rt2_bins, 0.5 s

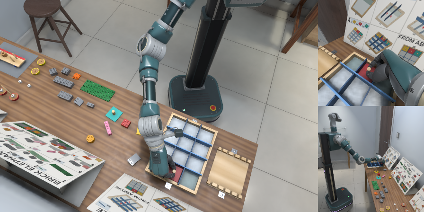R 662 -311 37, 15 48 -86, 96 -27 2, 3, tips 15 33 124, 16 58 126, 7 45 63, -10 43 56, -22 42 51. Base. Camera 816 -410 901, -46 7 -89, 9 100 3

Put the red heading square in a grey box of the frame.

0 128 128 125 127 128 128 255 128 128 128 128 128 128 128 128 128 128 128 128 128 128 128 128 128 128
